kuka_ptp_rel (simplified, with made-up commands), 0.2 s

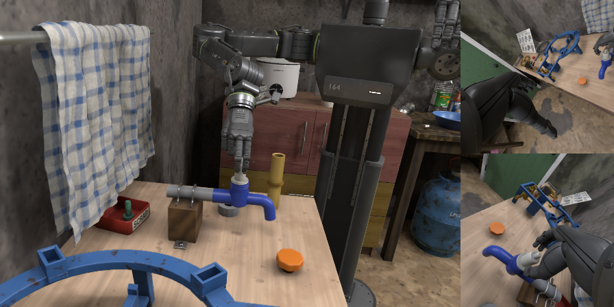R joints 91 46 -101 101 65 -50 40, 576 -141 1035, 0 0 -100, 91 42 0, 42, tips 12 11 105, 20 66 106, 5 67 105, -9 35 49, -19 35 45. L joints -10 135 46 125 109 -66 65, 411 167 1307, 0 0 -100, -100 0 0, 81, tips 13 10 103, 18 -89 104, 3 -89 105, -11 -90 102, -24 -88 86. Torso joints 804. Base. Camera 1178 146 1315, -82 -43 -36, -49 87 6

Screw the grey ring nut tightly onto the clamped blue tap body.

R: PTP_REL {A1 2.30, A2 1.69, A3 1.48, A4 2.08, A5 2.63, A6 -2.67, A7 -1.13}
R: GRIP(70.9)
R: SET_thumb({thumb_x -0.1, thumb_y -8.3, thumb_z 0.1})
R: SET_index({index_x 0.1, index_y 8.8, index_z 0.2})
R: SET_middle({middle_x 0.5, middle_y 8.8, middle_z 0.1})
R: SET_ring({ring_x 0.0, ring_y -0.2, ring_z 1.8})
R: SET_little({little_x 0.8, little_y -1.9, little_z 3.1})
